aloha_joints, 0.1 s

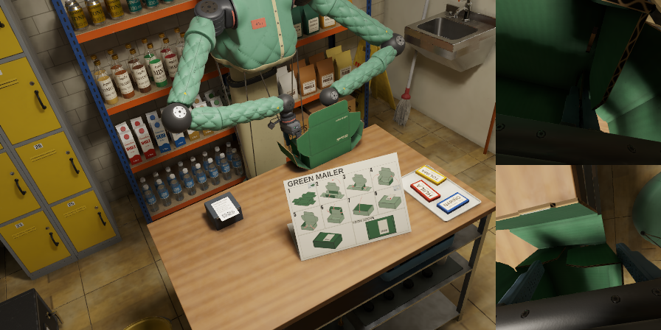R joints 65 42 -109 130 36 -78 7, 486 -95 870, 25 1 -97, -97 -5 -25, 108. L joints 33 47 -78 126 9 -82 82, 542 136 839, 52 2 -85, -3 100 0, 2. Torso joints 854. Base. Camera 1905 -827 2058, -74 26 -62, 43 89 -15
[0.571, 0.814, -1.367, 2.207, 0.163, -1.426, 1.430, 0.02, 1.130, 0.732, -1.906, 2.271, 0.630, -1.369, 0.116, 0.99, 0.854, 0.000, 0.000, 0.000]

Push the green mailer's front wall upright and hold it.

[0.564, 0.811, -1.375, 2.197, 0.143, -1.418, 1.436, 0.00, 1.144, 0.730, -1.887, 2.238, 0.699, -1.341, 0.075, 0.99, 0.854, 0.000, 0.000, 0.000]
